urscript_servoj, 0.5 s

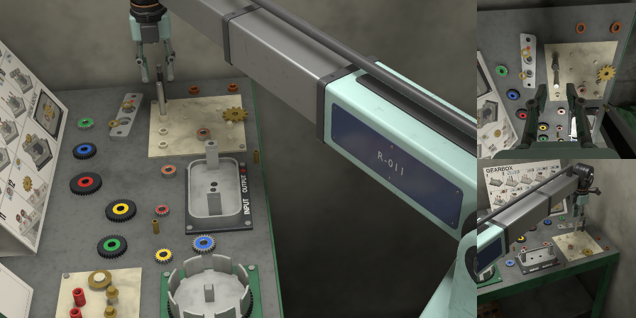R joints 21 90 206 193 0 -90 32, 852 -305 121, 0 0 -100, -80 -60 0, 35. Torso joints 715. Base. Camera -43 654 934, 47 -63 -62, -83 -56 -5
servoj([0.3635, 1.5745, 0.206, 0.193, -0.0013, -1.5785, 0.5582])
rq_move(161)
set_torso([0.715])
set_base([0.000, 0.000, 0.0000])

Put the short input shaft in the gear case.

servoj([0.3634, 1.5306, 0.206, 0.193, -0.0014, -1.5338, 0.5584])
